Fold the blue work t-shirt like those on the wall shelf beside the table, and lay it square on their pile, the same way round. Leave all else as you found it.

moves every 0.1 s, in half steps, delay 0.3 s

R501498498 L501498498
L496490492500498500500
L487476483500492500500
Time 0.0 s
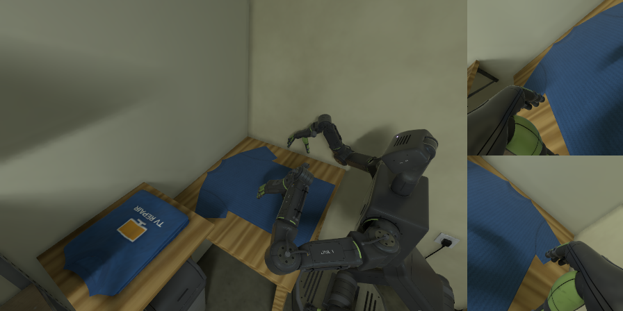C537 R588691520501600500417501556096t515488623i521606624m504606625r487607622l472604602e654701513 L537690424500600501583500444096t515512623i521394624m504394625r487393622l472396602e530661341

L478466476501488503500
L474460471501488503500
L471454467499486502500
L467452464499484502500
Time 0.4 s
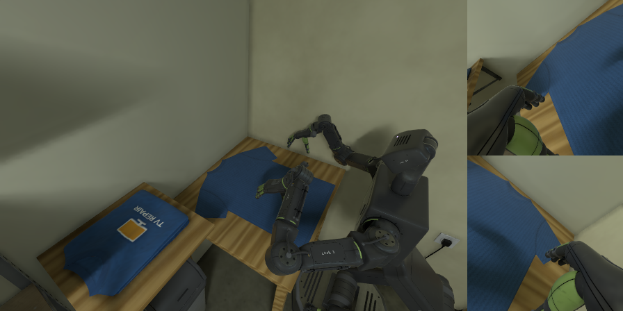C537 R588691521501600500417501556096t515488623i521606624m504606625r487607622l472604602e654701513 L536688423500600501584500446096t515512623i521394624m504394625r487393622l472396602e530660340

L466448462499484502500
L462444460499482502500e513464473
L459440457501480504500e518454470
L460436455501480504500e520454471
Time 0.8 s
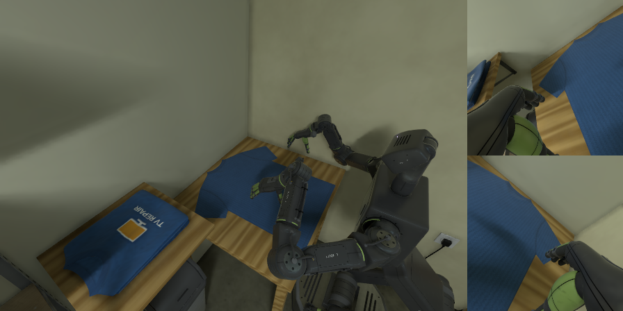C537 R588691520501600500417501556096t515488623i521606624m504606625r487607622l472604602e654701513 L528677415499600501590502457096t515512623i521394624m504394625r487393622l472396602e532656335

L458434455499480502500e518460476
L456432454499478502500e519458479
L455432452499478504500e521458480
L455432452501478504500e522458484
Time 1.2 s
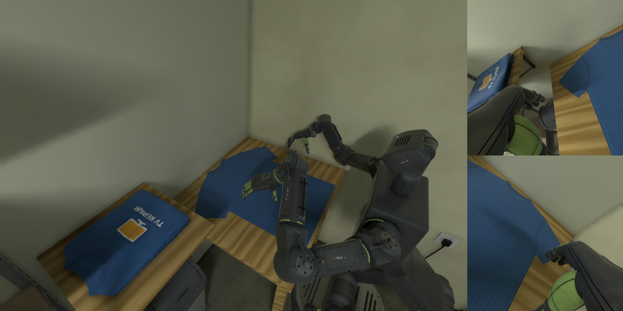C537 R588691520501600500417501556096t515488623i521606624m504606625r487607622l472604602e654701513 L520666407496600501595504469096t515512623i521394624m504394625r487393622l472396602e535648329

L455432452501478503500e523458488
L454432454501478504500e526454492
L456432454499478504500e523458499
L458434455499478504500e522460505
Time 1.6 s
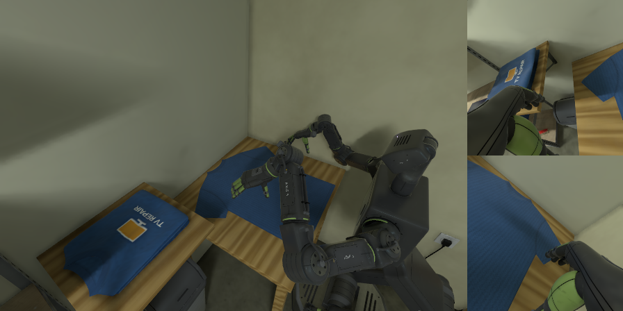C537 R588691520501600500417501556096t515488623i521606624m504606625r487607622l472604602e654701513 L508649395495600500599505487096t515512623i521394624m504394625r487393622l472396602e540639325

L459438457501480504500e518462508
L459438459501482504500e515468513
R503498499 L462442460501482504500e508472520
L466448464499482502500
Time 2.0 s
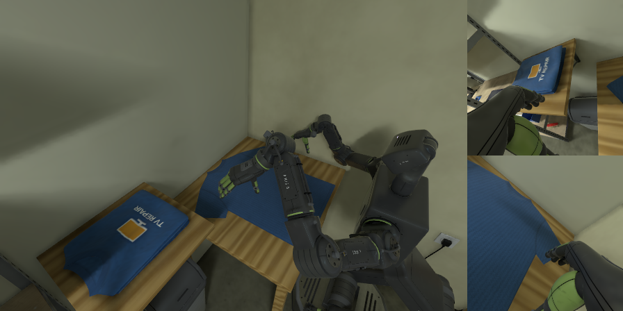C537 R588691520501600500417501556096t515488623i521606624m504606625r487607622l472604602e654701513 L497635385493600499600507504096t515512623i521394624m504394625r487393622l472396602e545629324

L469450467499484502500
L472456470499486502500
L475460473501488504500
L478464476501488504500
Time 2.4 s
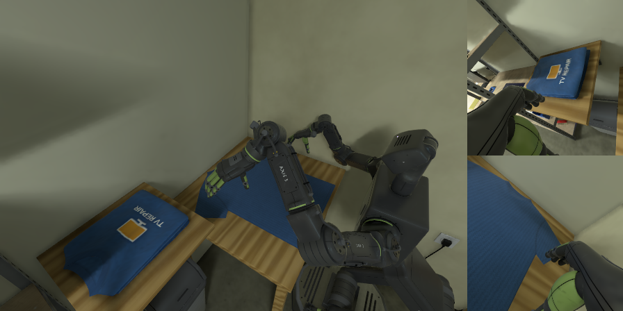C537 R588691520501600500417501556096t515488623i521606624m504606625r487607622l472604602e654701513 L489623377492600498598509517096t515512623i521394624m504394625r487393622l472396602e547623328

L487474483499492502500
L496488492
hold
hold
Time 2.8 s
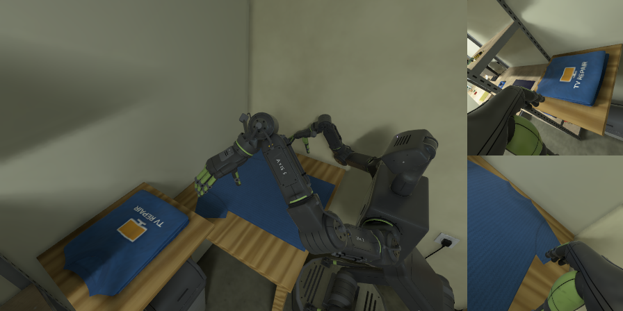C537 R588691520501600500417501556096t515488623i521606624m504606625r487607622l472604602e654701513 L483615371490599498596510527096t515512623i521394624m504394625r487393622l472396602e549619333

hold
hold
L503496499
hold
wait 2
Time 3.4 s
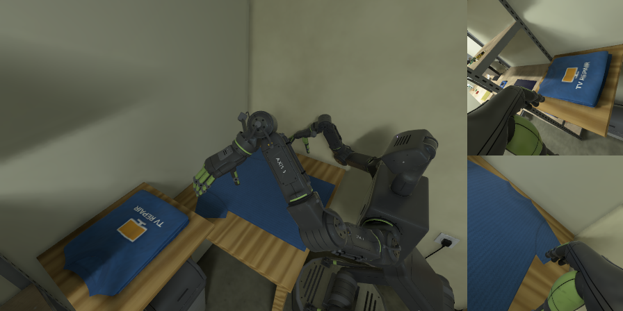C537 R588691520501600500417501556096t515488623i521606624m504606625r487607622l472604602e654701513 L482615371490599497596510527096t515512623i521394624m504394625r487393622l472396602e549618334

B505500500
B516500500
B530500500
B539500500
B540500500
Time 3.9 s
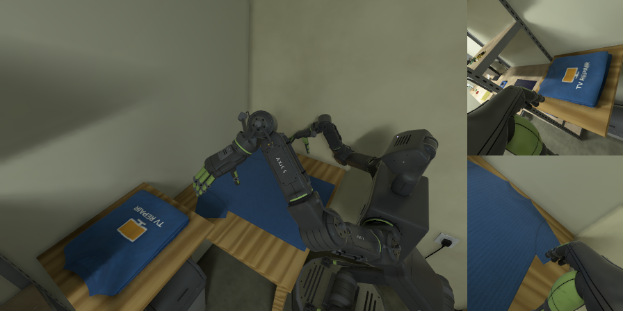C537 R588691520501600500417501556096t515488623i521606624m504606625r487607622l472604602e654701513 L482614371490599497596511527096t515512623i521394624m504394625r487393622l472396602e548618335

L497500503 B532500500
B518500500
hold
hold
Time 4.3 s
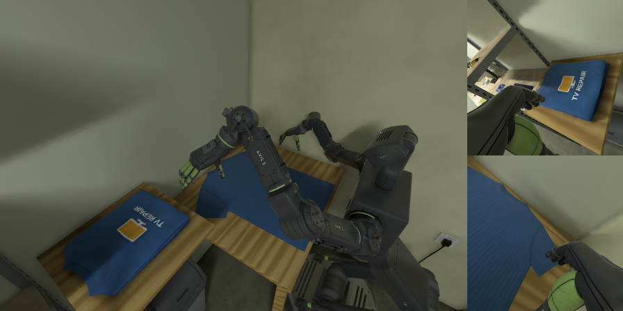C537 R575691529501600500417501556096t515488623i521606624m504606625r487607622l472604602e641701522 L469615380490599497596510527096t515512623i521394624m504394625r487393622l472396602e536618343

hold
hold
hold
hold
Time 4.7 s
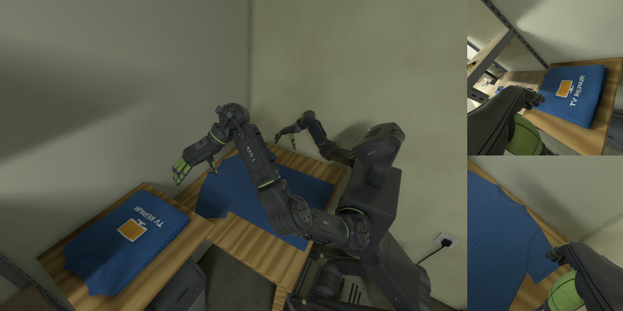C537 R572690531501600500417501556096t515488623i521606624m504606625r487607622l472604602e638701524 L467614381490599497596511527096t515512623i521394624m504394625r487393622l472396602e533618345

hold
hold
hold
hold
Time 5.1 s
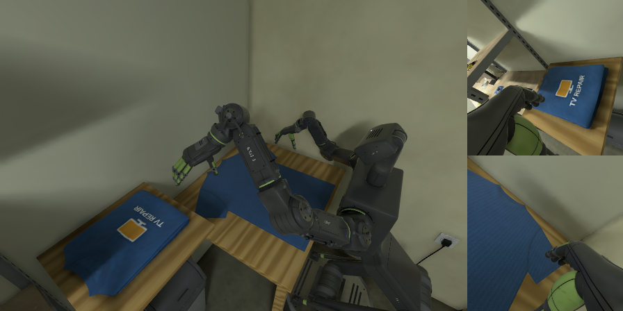C537 R571691532501600500417501556096t515488623i521606624m504606625r487607622l472604602e638701524 L466615382490599497596510527096t515512623i521394624m504394625r487393622l472396602e532618346

R488492479500492500500t500511501i500489501m500488500r500488500l500491504e498486506 L507512523496508499500t500489501i500511501m500512500r500512500l500509504
R474486456500482500500e498468514 L516524547494516500500
R471482447500478500500t500513501i500487501m500488500r500489500l500493504e495462515 L520528555494520500500t500487501i500513501m500512500r500512500l500507504
R472482443499478502500t500512500i500489500m500488500r500489500l501493503e492464512 L523528554492522499500t500488500i500511500m500512500r500512500l501507503
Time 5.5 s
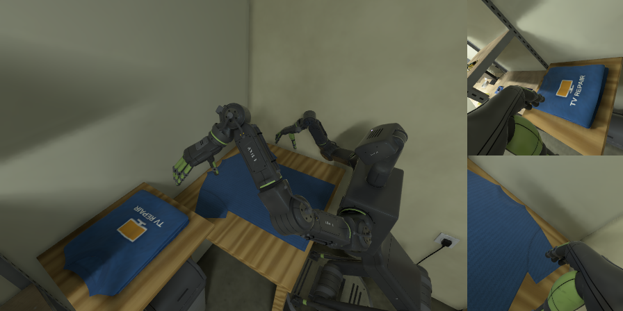C537 R572691531501600500417501556096t515488623i521606624m504606625r487607622l472604602e638701524 L466614382490599497596510527096t515512623i521394624m504394625r487393622l472396602e532618346

R474482439499476502500t500512500i500489500m500488500r500488500l501482503e491464510 L521530557492522499500t500488500i500511500m500512500r500512500l501518503
R474484437500476500500t500512500i500490500m500488500r500489500l501482502e487462508 L521534559492524498500t500488500i500510500m500512500r500512500l500518502
R475484435499476502500t500511500i500489500m500488500r500488500l500487500e487458508 L520536561492524498500t500489500i500511500m500512500r500512500l500513500
R473484433499474502500t500505500i500493500m500493500r500493500l500499500e482464505 L520538561492526499500t500495500i500507500m500507500r500506500l500501500
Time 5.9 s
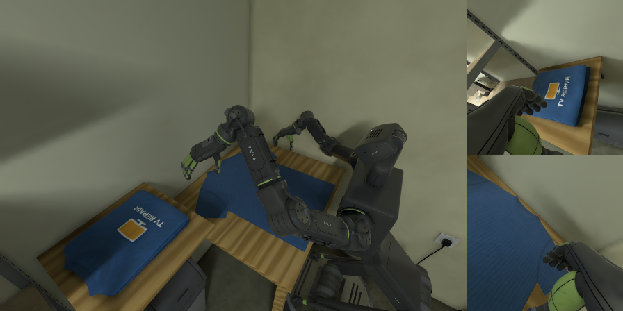C537 R565688521501600500410501543073t515503625i521590626m504592625r488592622l472595607e636693527 L470620393490599493599511512073t515497625i521410626m504409625r488408622l472405607e531620346

R476486431499472502500t500506499m500498499r500494500l499500500e477462501 L518540561492526499500t500494499m500502499r500505500l500500501
R477486427499470502500t500502500i500496500m500497500r500496500l500499500e472470497 L516542560492526499500t500498500i500504500m500503500r500503500l500501500
R478488426500470500500t500503500m500497500e463486492 L514544559490528499500t500497500
R478490426500470500500t500506499i500495499m500498500 L511544556490528499500t500494499i500505499m500502500
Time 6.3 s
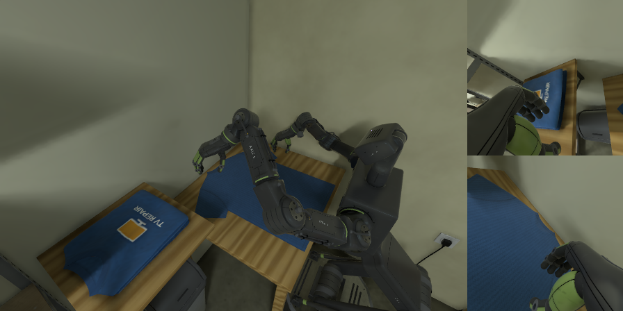C537 R559685507501600500403501526046t515516625i521577626m504577625r488578622l473577609e633685529 L474629406489599488599511493046t515484625i521423626m504423625r488423622l472423609e528622349

R480494426497470501500t501518497i500490498m500495499 L508548553490528497500t501482497i500510498m500505499
R480494424497470501500t500503500i500498500m500499500 L505550550490530497500t500497500i500502500m500501500
R483496423500470500500t500496501i500503500 L502550545490530499500t500504501i500497500
R485498422500470500500i500506501 L498552539490530499500i500494501
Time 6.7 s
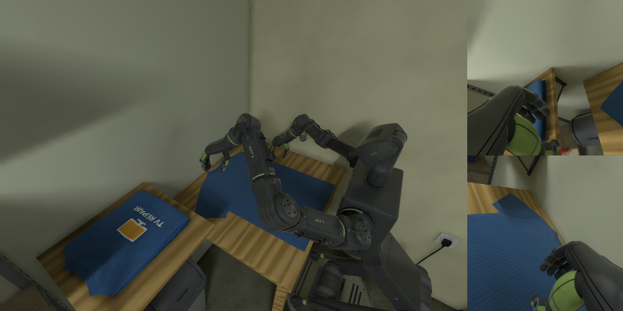C537 R553683491501600501400501503039t515520624i521573626m504574625r488574622l473576609e625680527 L476639419487598483596508472039t515480624i521427626m504426625r488426622l473424609e526625354

R489500419499468502500 L493554534490530499500e486522510
R492502415499468502500 L489554528490530499500e487522506
R497506413500468500500 L486556523493530502500e487526500
R499506413500468500500 L482558517494530506500
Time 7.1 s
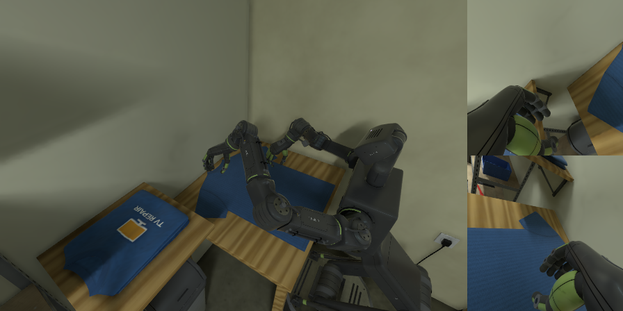C537 R549682477501600500401501483034t515523624i521571625m504573625r488574622l473576609e614680522 L476649429484596479588504453033t515477624i521429625m504427625r488426622l472424609e522630358

R503508413500468500500 L481558513495530509500
R507510414500468500500 L481558515497530510500
R511512415499470502500e468502469 L479558514497530510500
R513512420497470501500e474488475 L479558514495530509500
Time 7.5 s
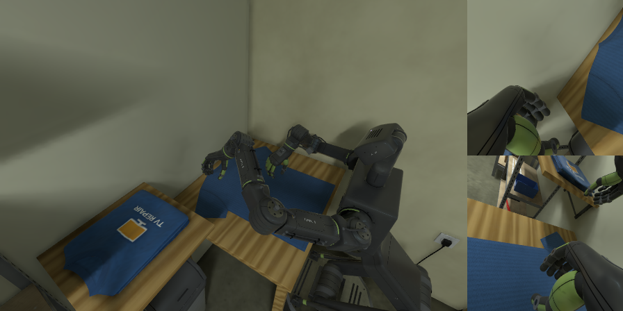C537 R547684456500600500410500457038t515521624i521573625m504573625r488574622l473576609e604681515 L472663435477594476573501432037t515479624i521427625m504427625r488426622l472424609e520635358

R516512425498470499500e478490478 L479560514495528509500
R518514430500470500500e473502468 L479560514497528510500
R521516435500472500500 L479558512497528510500
R522518440500476500500 L478558510497526510500
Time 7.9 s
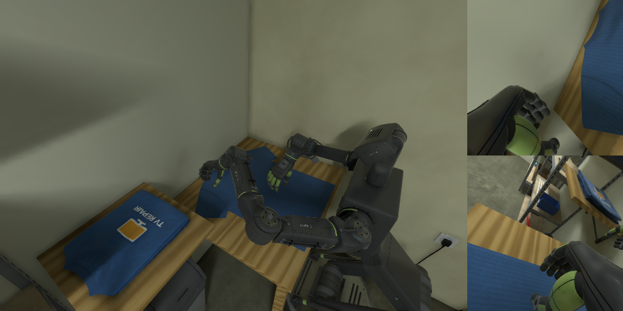C537 R548686439500600500421500439038t515521624i521573625m504573625r488574622l473576609e596680508 L468675438467592479558503419037t515479624i521427625m504427625r488426622l472424609e517643355

R523522442497480501500 L478556510497526510500
R525530447497482501500 L479556508498526508500
R527538450500482500500 L477554507498526508500e496524499
R526542452500484500500 L477554505498524508500
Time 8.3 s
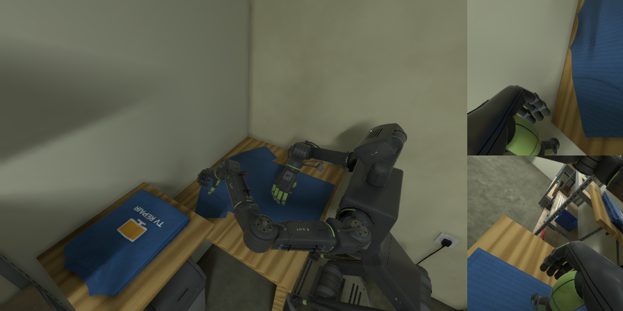C537 R552690422500600501437501422038t515521624i521573625m504573625r488574622l473576609e590681500 L461690441455588485537503407037t515479624i521427625m504427625r488426622l472424609e515651354

R529544457500484500500 L476552503498522508500
R528544459500486500500 L476550503498522508500
R529544461500486500500 L478546503498520508500
R528540467499488502500e499516489 L480542502498518506500
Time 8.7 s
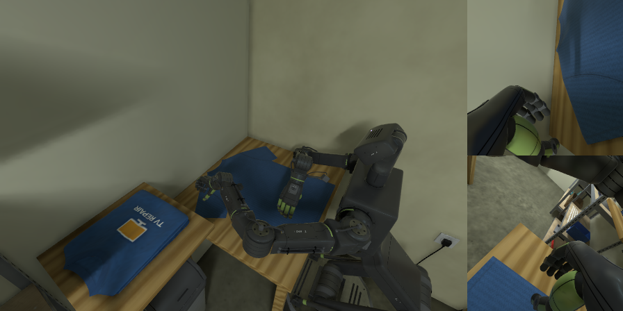C537 R556697412500600500447500415038t515521624i521573625m504573625r488574622l473576609e588686495 L456701443449585491520502402037t515479624i521427625m504427625r488426622l472424609e514657354

R519524481500492500500e499504496 L489524501499512504500
Re500498500
R502500501
hold
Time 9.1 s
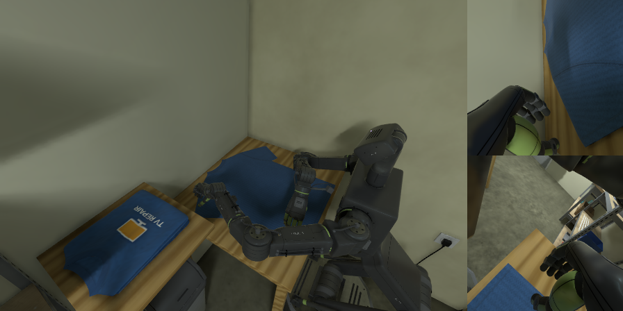C537 R562708402500600500458500409038t515521624i521573625m504573625r488574622l473576609e587691491 L450714443443582499503501400037t515479624i521427625m504427625r488426622l472424609e513664355

R502498501
hold
R504496501
R504494501 L504496501
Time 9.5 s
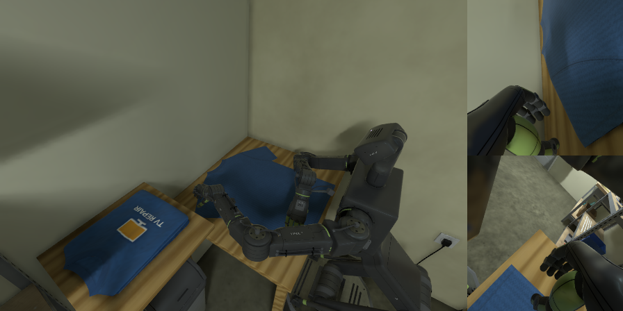C537 R563710401500600500459501409038t515521624i521573625m504573625r488574622l473576609e587691491 L449715443443582500501500400037t515479624i521427625m504427625r488426622l472424609e513664355

hold
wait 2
R504530501 L504520499503500499500
R504560501 L503544497506500500500
R504566501 L502552494508500501500
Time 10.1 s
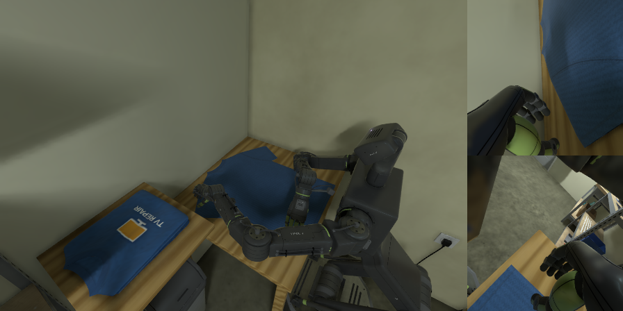C537 R563709401500600500459500409038t515521624i521573625m504573625r488574622l473576609e587691491 L449715443443582500501500400037t515479624i521427625m504427625r488426622l472424609e513664355

R504560501 L502546494508500501500
R504550501 L504538495
R504542501 L503530497502500501500
R504530501 L503522499502500501500
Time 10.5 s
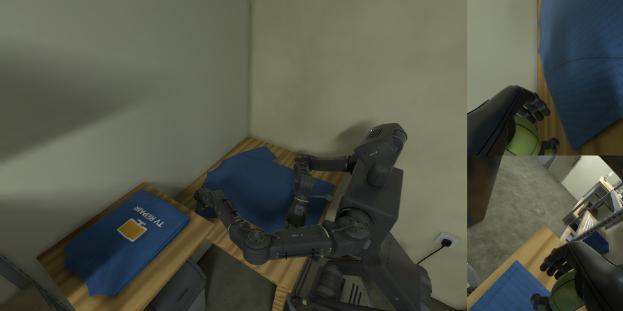C537 R563719401500600500459501409038t515521624i521573625m504573625r488574622l473576609e590697492 L449723443443582503501504400037t515479624i521427625m504427625r488426622l472424609e513668354

R502522501 L504516501
R502516501 L504510501
R502508501 L502506501
R502502501 L503504499
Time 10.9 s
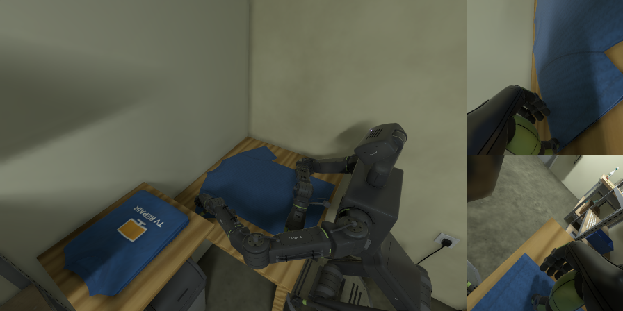C537 R564729401500600500459500409038t515521624i521573625m504573625r488574622l473576609e594703492 L449730442443582505501507400037t515479624i521427625m504427625r488426622l472424609e513673353

hold
hold
hold
hold
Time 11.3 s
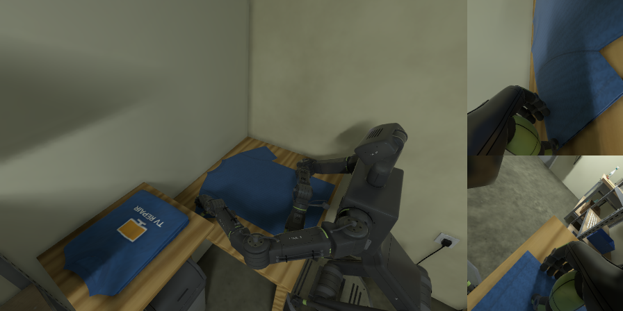C537 R564732401500600500459501409038t515521624i521573625m504573625r488574622l473576609e594704493 L450732442443582505501507400037t514479624i521427625m504427625r488426622l472424609e513673354

R502500501
hold
Lt502501500
hold
Rt500499500 Li501500500
Lt502501501
R504500501t500505500i500495500m500495500r500495500l500495500 L502502501t501496500i500505500m500505500r500505500l500506500
R503502503 L503502503
R504504506i500495500m500495500r500495500l500495500 L503504505t501495500i500505500m500505500r500505500
R504504508t500505500i500495500m500495500r500494500l500495500 L503504505t501496500i500506500m500505500r500505500l500505500
R504504506i500495500m500495500l500495500 L503502505t501496500i500505500m500505500r500505500l500505500e500492506
R504504506t500504500i500494500m500495500r500494500l500495500 L503504505t501496500i500505500m500505500r500505500l500505500e500492506
R504504508t500504500i500494500m500495500r500494500l500495500 L503504505t500496500i500506500m500505500r500505500l500505500e500498506
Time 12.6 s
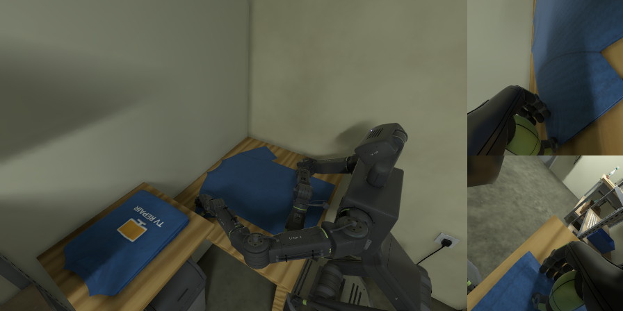C537 R564732402500600501459501409030t515524624i521569625m504568625r488569622l472571609e595704493 L449732443443582505501507400030t514477624i521431625m504432625r488431622l472430609e513674354

R504504508t500504500i500494500m500495500r500494500l500495500 L503504505t500496500i500506500m500505500r500505500l500505500e501504504
R504504508t500504500i500494500m500495500r500494500l500495500 L503504505t501495500i501506500m500505500r500505500l500505500
R506504508t500504500i500494500m500495500r500494500l500495500 L501504504t501495500i501506500m500505500r500505500l500505500
R504504508t500503500i500494500m500495500r500494500l500495500 L501504504t500495500i501506500m500505500r500505500l500505500
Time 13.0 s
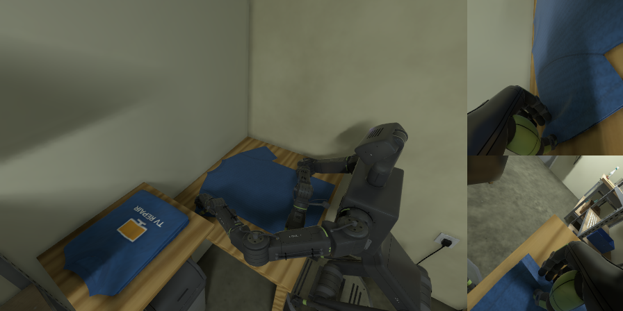C537 R564732403500600501459501409019t515528624i521563626m504563625r488562622l472565609e596704494 L450732444442582506501508400020t514472624i520436626m504438625r488437622l472435609e513672356

R504504508t500503501i500493500m500495500r500494500l500495500 L503504503t500495500i500507500m500505500r500506500l500505500
R504504506t500504500i500493499m500495500r500494499l500495500 L504506501t500495500i500507500m500505500r500506500l500505500
R505504504500500500500t500504500i500492498m500494500r500494499l500495500 L502506501t500495500i500508499m500505500r500506500l501505500
Rt500506500m500494500l501495500 Lt500494500i500507498m500506500r500506500l501505500
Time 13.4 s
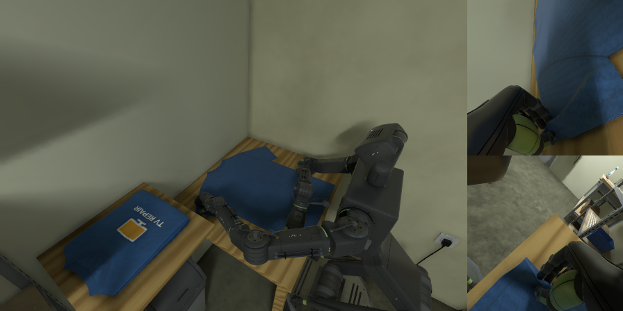C537 R565732404500600500459500409009t515533624i521557626m504558625r488556622l472560609e596704495 L449731446442582506501508400010t515468624i521442626m504443625r488442622l472441609e513673357

Rm500494500l501495500 Lt500494500i500504499m500506500l500505500
Rt500508498i499494498m500497498 Lt500492499m500504499l500503500
Rt502521492i498487495m501493496 Lt501489497i499507498m500504498
Rt503531486i498481491m501490494l500499500 Lt502478492i499514495m501507496
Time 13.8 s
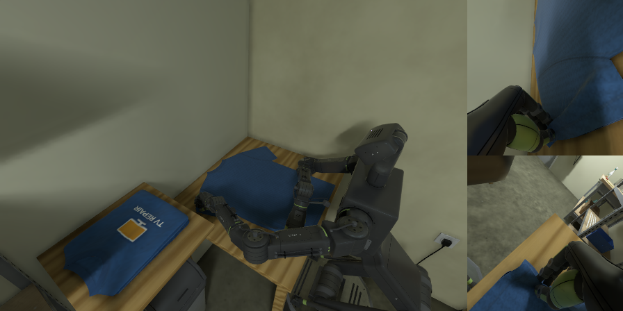C537 R565732405500600500459500409002t515535625i521551626m504552626r487549622l472554609e597704496 L449731447442582506501508400001t515464625i521448626m504449626r488449622l472447609e513673358

Rt504534485i498480491m501489495 Lt504468485i498519491m501510494r500501500
Lt504467484i498520491
hold
Rm501489494
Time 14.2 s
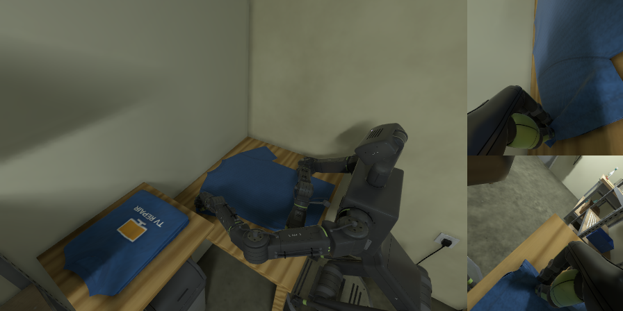C537 R565732405500600500459500409000t514536625i520550626m504551626r487547621l473549609e597704496 L449731447442581506501508400000t515462625i522449626m504451627r488452622l472451609e513673358

hold
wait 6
R502500501 L503496499
R504494501498500499500 L503486499497500501500
R504492501497500501500 L504478501497502501500
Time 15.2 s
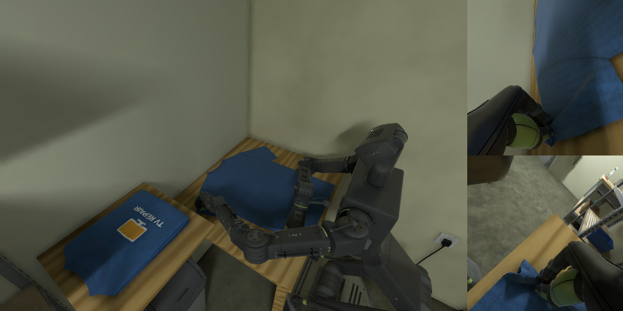C537 R565732405500600500459500409000t515536625i521550626m506551626r487547621l473549609e597704496 L450731447443582506501508400000t514460625i520449626m503451626r488453622l472451609e513673358

R504490501 L507472504497502503500
R505490504497500501500 L510468507497502503500
R507490504 L511464512497504503500
R506488506497498501500 L513460517497504501500
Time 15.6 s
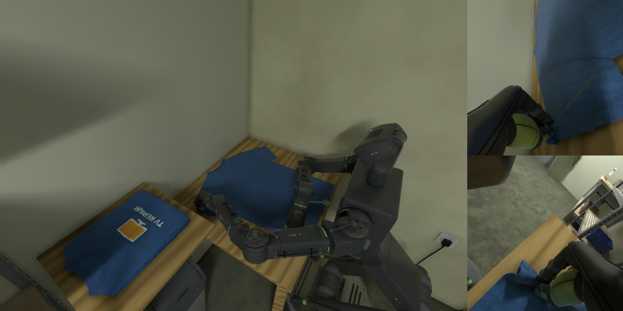C537 R565731405500600499459499409000t515536625i521550626m506552627r487547621l473549609e597704496 L450729447442582505500506400000t514460625i521449626m503451626r488453622l472451609e513672357

R506488508 L517460520497504501500
R508488509499500504500 L519458525497504503500
R510488509497500503500 L522458528495504503500
R509488511 L526456531495504503500
